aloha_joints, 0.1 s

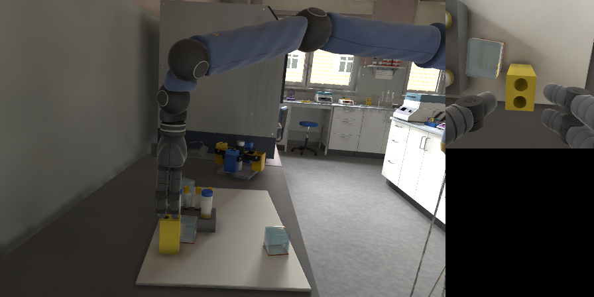R joints 94 -4 -122 43 -70 26 51, 999 54 136, 0 0 -100, 0 100 0, 49, tips 0 -37 177, 15 35 178, -15 35 178. Torso joints 825. Base. Camera 922 786 463, -6 -97 -24, -100 4 7
[1.647, -0.070, -2.128, 0.746, -1.218, 0.451, 0.882, 0.32, 0.000, -0.037, 0.177, 0.015, 0.035, 0.178, -0.015, 0.035, 0.178, 0.825, 0.000, 0.000, 0.000]

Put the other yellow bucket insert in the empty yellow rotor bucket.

[1.618, -0.078, -2.134, 0.728, -1.203, 0.438, 0.877, 0.32, 0.000, -0.037, 0.176, 0.015, 0.035, 0.178, -0.015, 0.035, 0.178, 0.825, 0.000, 0.000, 0.000]
